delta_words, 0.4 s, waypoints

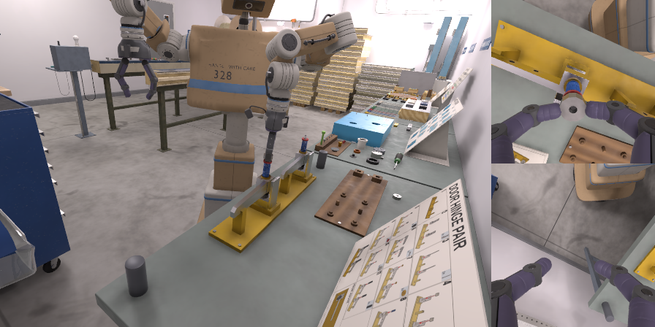R -311 164 799, 0 100 0, 99 0 -14, 50, tips 0 -33 146, 0 33 147. L 92 306 709, -4 100 1, 17 -1 99, 23, tips 0 20 130, 0 -19 130. Base. Camera 1311, 3 42 91, 100 -8 0

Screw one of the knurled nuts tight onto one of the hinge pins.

R right 0 tipaway 0 open 1t500499499i500500500 L left 1 tipnear 1 cw 50 tipright 1 close 15t500496498i500508497 B500500500
